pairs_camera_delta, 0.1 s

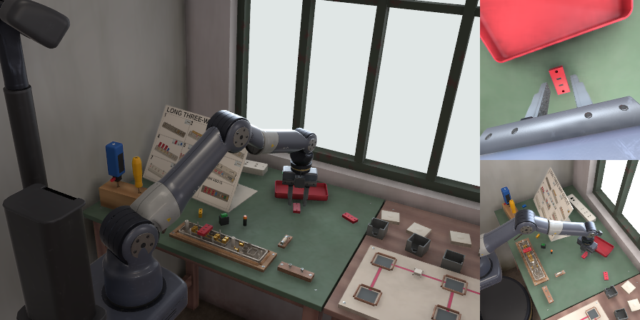R 193 139 1633, -3 89 45, 99 7 -8, 37. Base. Camera 882, 3 -89 -45

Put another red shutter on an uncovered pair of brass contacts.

position x=+0 y=+8 z=+3 rotation rx=+0.1 ry=+0.0 rz=-0.1 grip=-4
